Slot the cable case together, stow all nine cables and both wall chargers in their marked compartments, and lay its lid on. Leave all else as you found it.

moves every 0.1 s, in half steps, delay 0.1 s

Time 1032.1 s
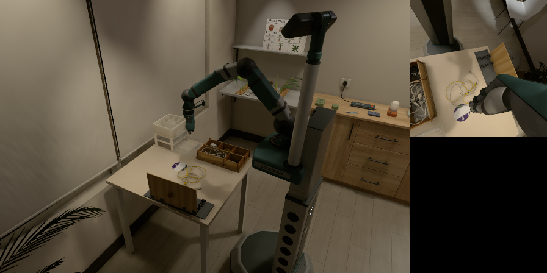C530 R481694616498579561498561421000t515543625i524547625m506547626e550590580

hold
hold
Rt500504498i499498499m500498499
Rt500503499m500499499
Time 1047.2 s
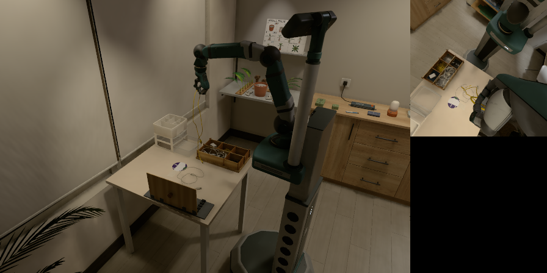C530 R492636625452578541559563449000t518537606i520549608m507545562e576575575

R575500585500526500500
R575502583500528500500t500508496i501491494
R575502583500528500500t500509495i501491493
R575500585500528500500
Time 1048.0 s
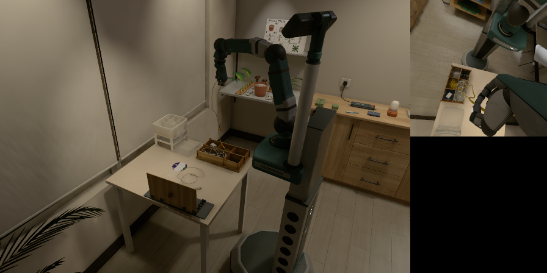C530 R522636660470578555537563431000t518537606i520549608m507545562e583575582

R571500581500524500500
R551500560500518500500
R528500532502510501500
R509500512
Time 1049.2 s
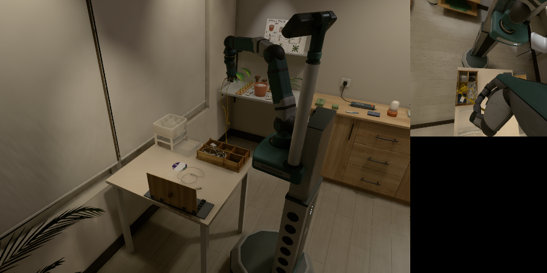C530 R538636677479578560524563426000t518537606i520550608m507545563e584577590

hold
hold
hold
hold
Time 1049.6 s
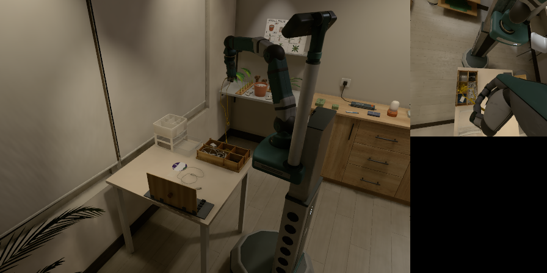C530 R538636677479578560524563426000t518537606i520550608m507545563e584577590

hold
hold
hold
hold
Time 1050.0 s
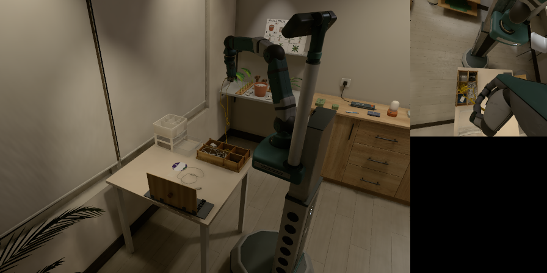C530 R538636677479578560524563426000t518537606i520550608m507545563e584577590

hold
hold
hold
hold
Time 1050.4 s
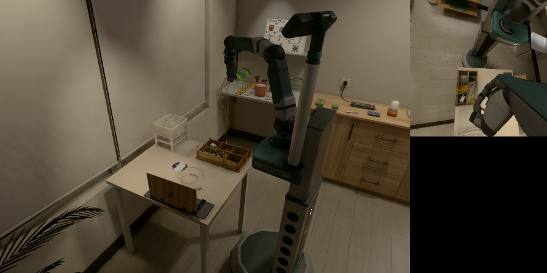C530 R538636677479578560524563426000t518537606i520550608m507545563e584577590

R501522503
R501544503500502500500
R501556503
R501554503
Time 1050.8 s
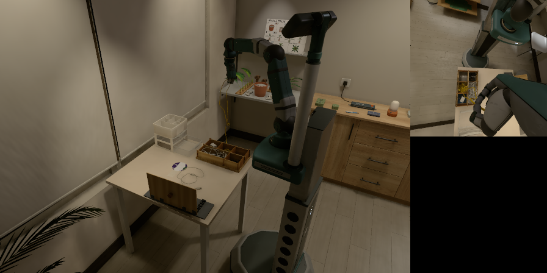C530 R538640678480578560524563426000t518537606i520550608m507545563e584577590

R502554504
R501554503
R500554500
R498554496
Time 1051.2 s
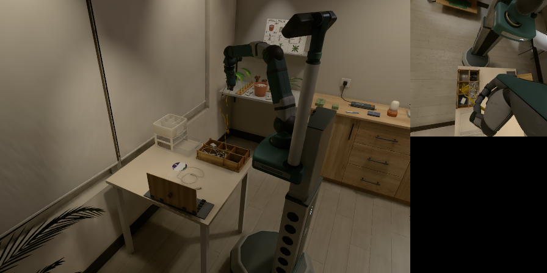C530 R538652678480578560523563426000t518537606i520550608m507545563e583578592

R494552487500498500500
R489548480500496500500
R484544472500494500500
R483542469500492500500
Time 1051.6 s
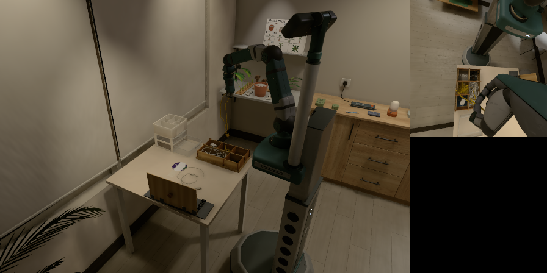C530 R537662676479578559524563426000t518537606i519550608m507545563e582578593

R483540469500492500500
R484538472500492500500
R489524482
R495510493
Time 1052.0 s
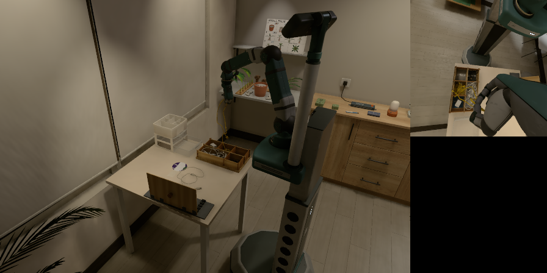C530 R533671670476578558528563428000t518537606i520550608m507545563e581578592

hold
hold
hold
hold
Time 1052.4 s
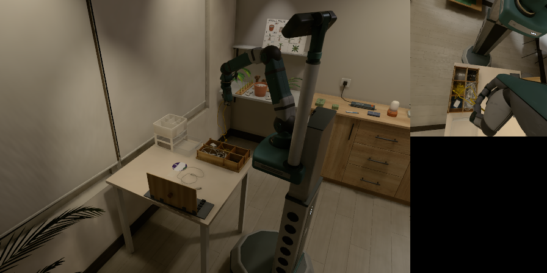C530 R532672669476578558529563428000t518537606i520550608m507545563e580578591

hold
hold
hold
hold
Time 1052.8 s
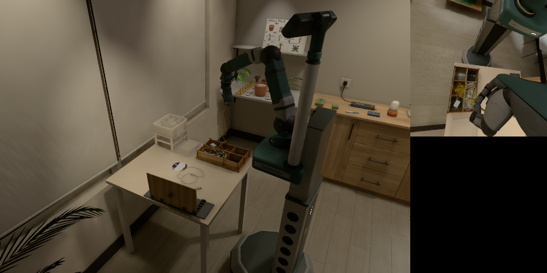C530 R532672669476578558529563428000t518537606i520550608m507545563e580578592

hold
hold
hold
hold
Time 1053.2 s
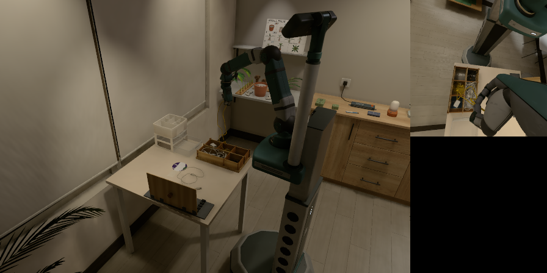C530 R532672669476578558529563428000t518537606i520550608m507545563e580578592

hold
hold
hold
hold
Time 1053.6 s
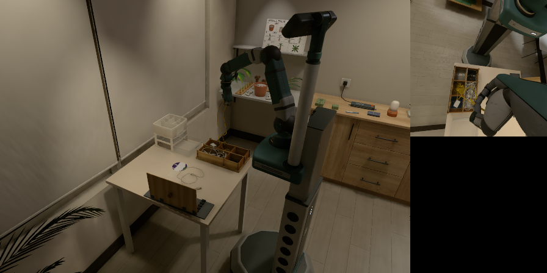C530 R532672669476578558529563428000t518537606i520550608m507545563e580578592

hold
hold
hold
hold
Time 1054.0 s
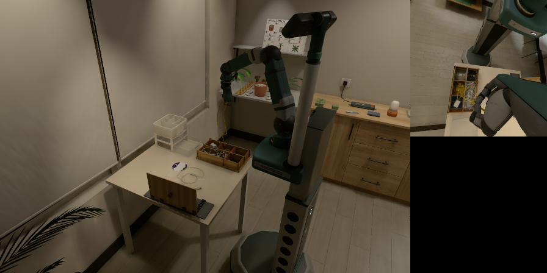C530 R532672669476578558529563428000t518537606i520550608m507545563e580578592

R504504500499540502500
R509510501499580502500
R511514502496600502500t500505498i501493496
R510512503496602502500t500506498
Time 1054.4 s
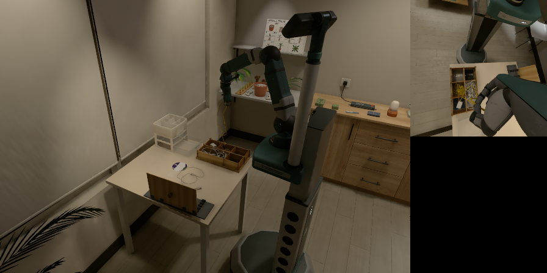C530 R534674669497578562501563422000t518537606i520550608m507545563e579579593

R511512504498602503500t500507497i501492495
R510512506498602503500t500508496i500492494
R513514505498600503500t500509495i500491493m500500499
R513518505498600503500i502490493
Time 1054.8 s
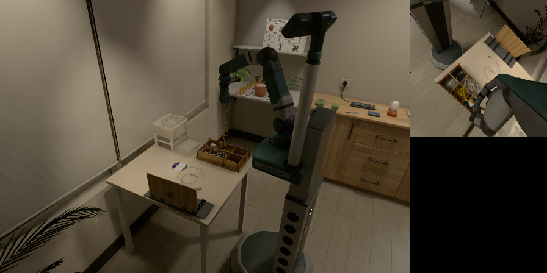C530 R538676670537579548448561440000t518537606i519550608m507545563e577582598

R517528498498600503500
R521538491498600503500
R525548480498596503500
R528558475498594503500
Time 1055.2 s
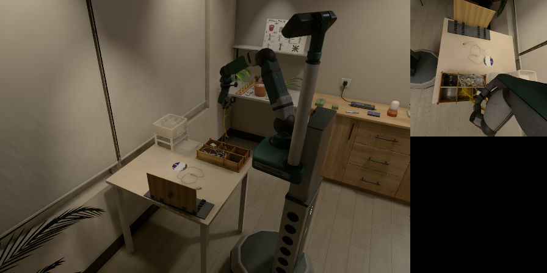C530 R542681668557580517422559482000t518537606i520549608m507545562e577584601

R531560474500594504500
R532562472500594504500
R533562471498596503500
R533562475498596503500
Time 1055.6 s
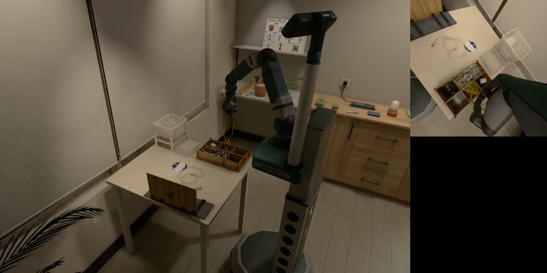C530 R548694662553582478426558535000t518537606i520549608m507545562e579584603

R528560491498598503500
R524560510498600503500
R518558529498602503500
R514558543499602502500
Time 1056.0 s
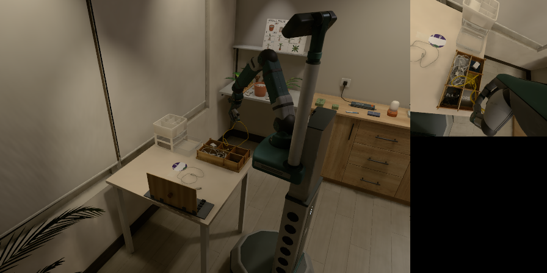C530 R553706658525582448465558574000t518537606i520549608m507545562e581586607

R511558548499600502500
R511558548499600502500
R511558541499600502500
R507558532499600502500
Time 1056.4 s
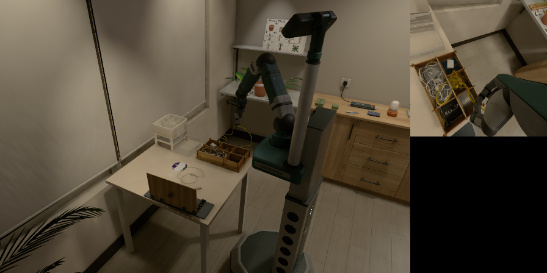C530 R554720669478581445529559575000t518537606i520549608m507545562e581596619

R503556518497602501500
R501554505496602500500
R499554497497600498500
R496554495497600498500
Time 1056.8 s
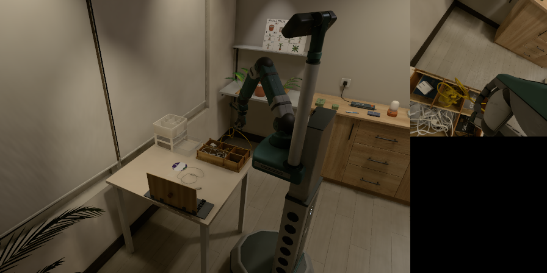C530 R554731673447580471571560536000t517537606i520549608m507545562e580602624

R494554494496602495500
R493554496496602495500
R490554497497602494500
R490550497498594492500
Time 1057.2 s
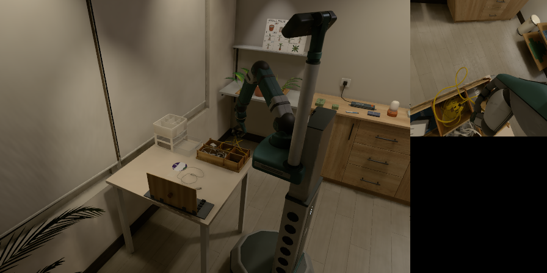C530 R552743673443581511579558478000t517537606i520549608m507545562e575609628

R492532498499562495500
R498512499
Rt501508496i502491494
Rt501505498i501494496
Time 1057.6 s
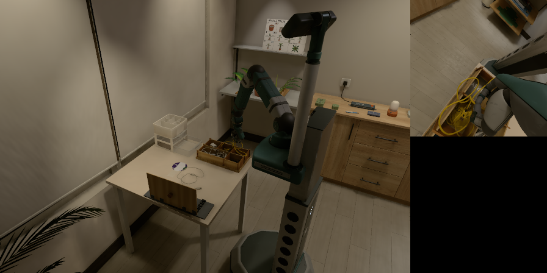C530 R552749674453583529567555451000t517537606i520549608m507545562e572612629

Rt501504498
Rm500500501
R500500500
hold
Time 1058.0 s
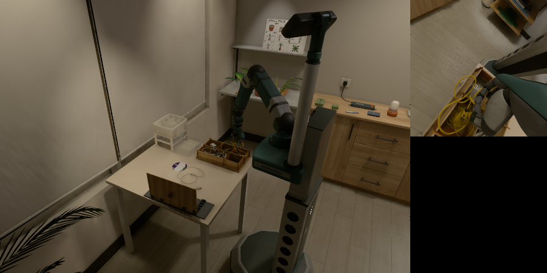C530 R552748674453583529567555451000t518536607i521549608m507545563e572612629

hold
hold
hold
hold
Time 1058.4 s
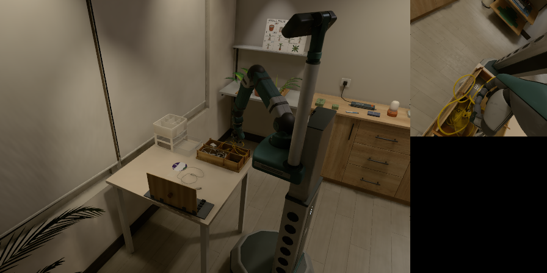C530 R552748674453583529567555451000t518536607i521549608m507545563e572612629

hold
hold
hold
hold
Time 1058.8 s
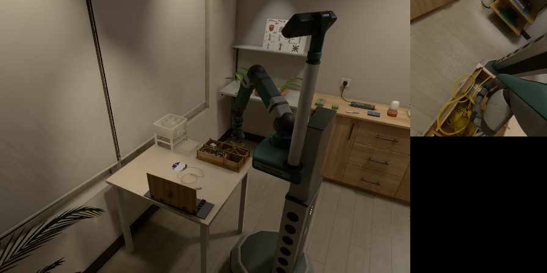C530 R552748674453583529567555451000t518536607i521549608m507545563e572612629

hold
hold
hold
R476496509500506500500
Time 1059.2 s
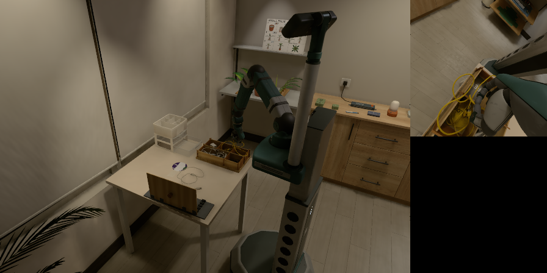C530 R552748674453583529567555451000t518536606i521549608m507545563e572612629

R454492519501510498500
R440492523499512497500
R442492520499512497500
R443498506498506496500
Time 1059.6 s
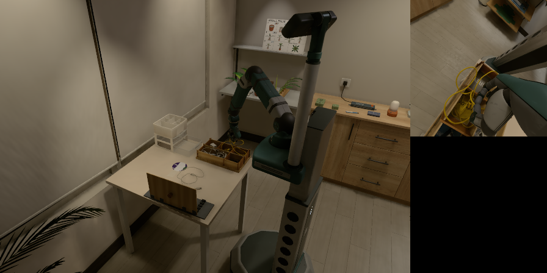C530 R544747677455584532565555447000t518536607i521549608m507545563e568614629

R444506493493498496500
R445512484490494494500
R446514478490490494500
R448516474490490494500
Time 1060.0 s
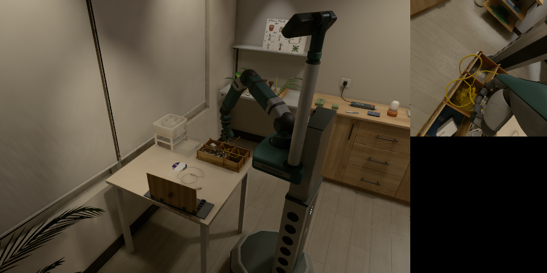C530 R531749675459587527567549444000t518536606i521549608m507545563e559620627

R449516473489490491500
R455518474487490490500
R465522480487492490500
R500524496487502490500
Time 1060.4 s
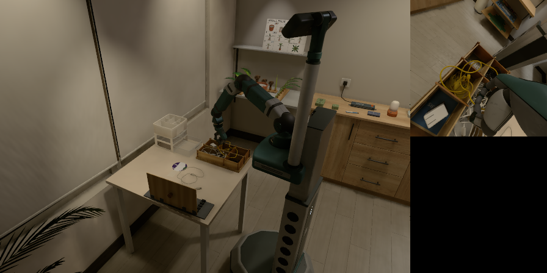C530 R522752670462591518573541445000t518536606i521549608m507545563e554626626

R535522511487510490500
R555522521489514491500
R557522522489514491500
R551524520489516491500
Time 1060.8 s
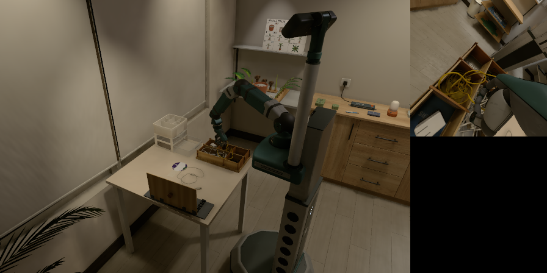C530 R528757671470595511572530438000t518536606i521549608m507545563e556635631

R545530519489516491500
R531542518489514491500
R518552517492512491500
R506558513493510492500
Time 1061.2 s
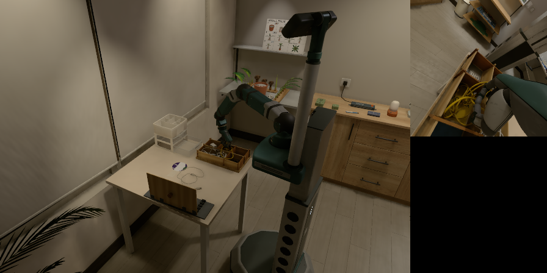C530 R536763675477597507568521429000t518536606i521549608m507545563e558643634

R502556513495510493500
R502536508t500506498
Rt500506497i500493495
R500502500i500494496
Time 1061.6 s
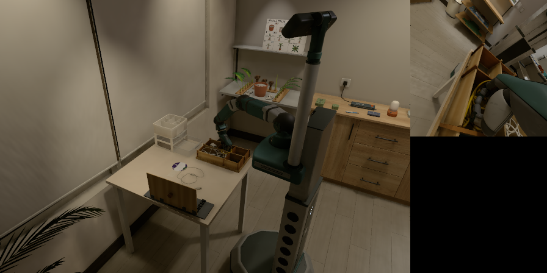C530 R538773677482598504564514424000t518536606i521549608m507545563e559659636

Rt500505498
Ri500495496
hold
hold
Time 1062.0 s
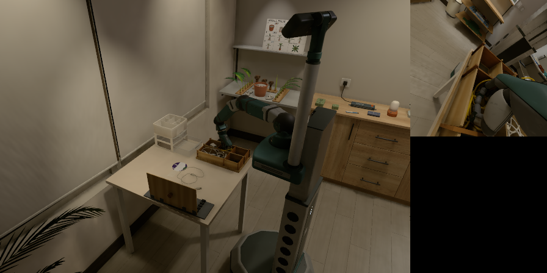C530 R538774677482598504564515424000t518536607i522549608m507545563e559659636

hold
hold
hold
hold
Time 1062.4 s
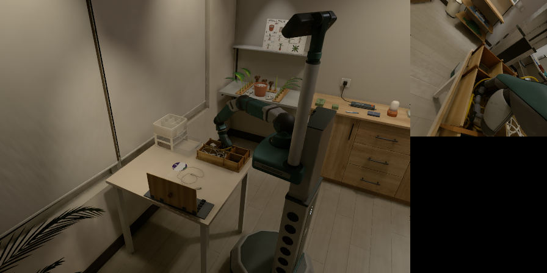C530 R538774677482598504564515424000t518536607i523549608m507545563e559659636

Rt497504503i498496498
Ri501506504
Rt498504504i501506504
Rt498500504i500506504
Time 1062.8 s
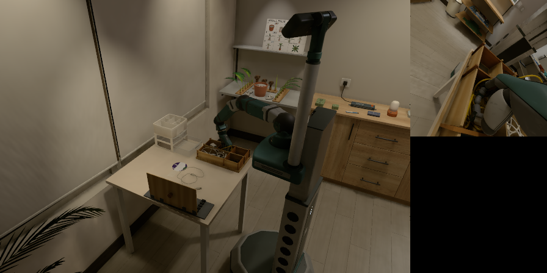C530 R538773677482598504564515424000t517538609i522551610m507545563e559659636

Rt498497505
Rt497496505i499504503
Rt497495504i499503502
Rt497494504i499503502
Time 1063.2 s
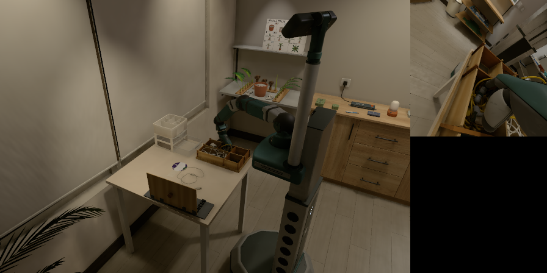C530 R538773677482598504564515424000t515536615i522556614m507545563e559659636

Rt497493504i500503502
Ri500503502
Rt498496502i500503502
Rt498497502i500503502
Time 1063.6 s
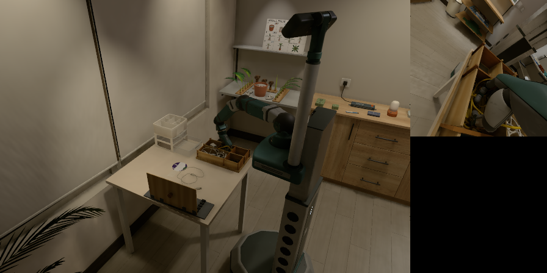C530 R538774677482598504564515424007t511529620i521558616m507545563e559659636

Rt498497502
Rt498496502i500503502
R500496500t499496502
R500490500i500503502
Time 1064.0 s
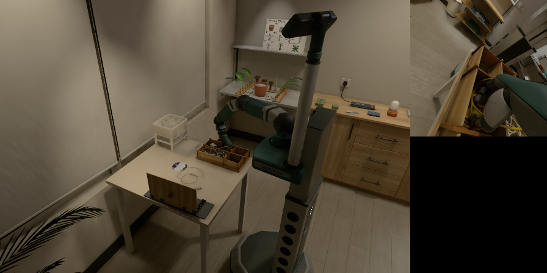C530 R538773677482598504564515424012t508525622i521560618m507545563e559659636

R500482500i500503502
R500474500i500503502
R500460500i500503502
R500448500i500503502
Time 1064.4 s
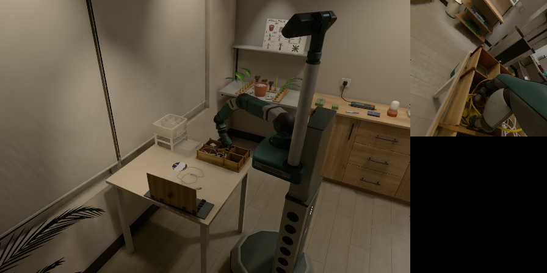C530 R537769677482598504564515425016t508523623i521563620m507545563e559653636

R500440500
R500436500i500502501
R500436500i500503501
R500440500
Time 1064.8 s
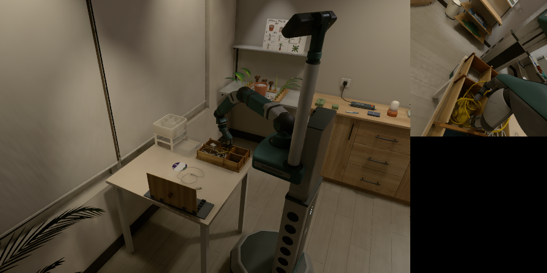C530 R538758677482598505564515425018t508523623i521565622m507545563e559644635

R500458500i500502501
R500480500i500501501
Ri500501501
Ri500501501
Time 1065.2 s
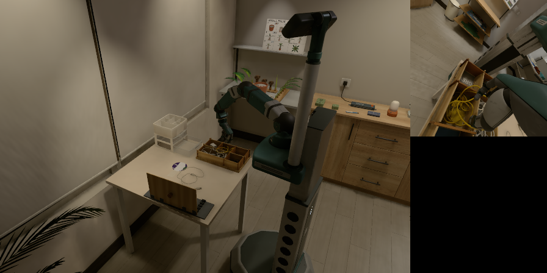C530 R538749677482598504564515425019t508523623i521568623m507545563e560637634

Ri500502501
Rt500498501i500504502m500499502
Rt501489502i501510502m499497516
Rt504479502i502521502m498512545
Rt507475500i502529499m499544556
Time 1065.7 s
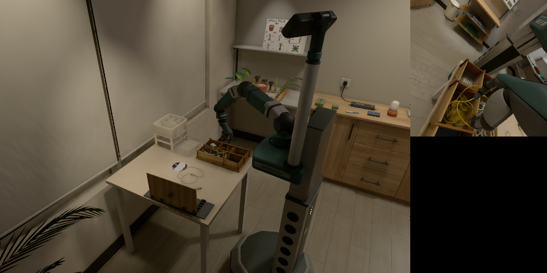C530 R538750677482598504564515424024t508519625i521574626m506543568e560637634

Rt506477498i502522499m501557541
Rt503485497
Rt501492498i500504499m501520501
Ri500503499m500512499
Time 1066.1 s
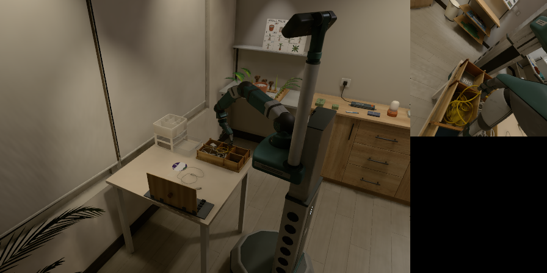C530 R538750677482598504564515424093t515491624i524603625m506594626e560637634

hold
Rt500502500i500498500m500497500
R507484504498486511500t500512501i500485501m500487500
R516462505498464524500t500516501i500485501m500487500
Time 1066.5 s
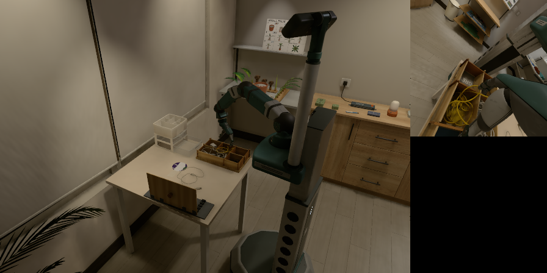C530 R538750677482598504564515424096t515488623i524605624m506604625e560637634

R525458508498440538500t500515501i500488500m500487500
R532474509501422547500t500513500i500488500m500488500
R532490512502412548500t500513500i500488500m500488500
R530496513504408544500t500512500i500488500m500488500
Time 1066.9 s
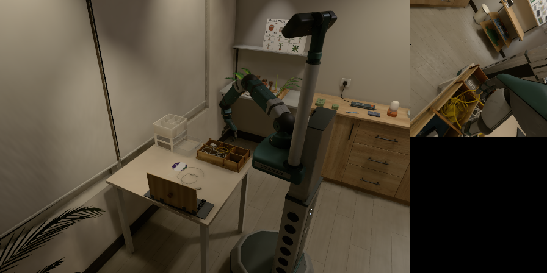C530 R542743678456589489584536459060t515509624i523584625m506584625e568623634

R526496511507406539500t500511500i500488500m500488500
R523496511509404536500t500510500i500489500m500489500
R523496511512404530500t500509500i500495500m500495500
R522494510514402527500t500503500i500497500m500497500
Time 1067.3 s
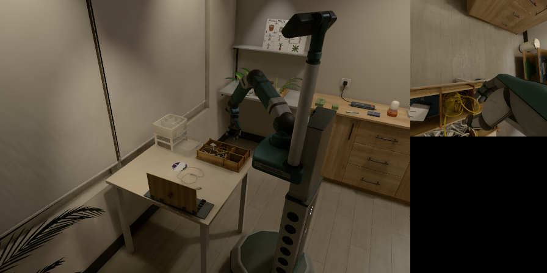C530 R547741680451577460578559519032t515522624i523569626m506569625e575619634

R520494509516402523500i500499500m501500500
R518494508518400517500t500503499i500496499m500497499
R518494508518400513500t500502500i500499500m500499500
R518494506518400508500t501507498i500497499m500497499
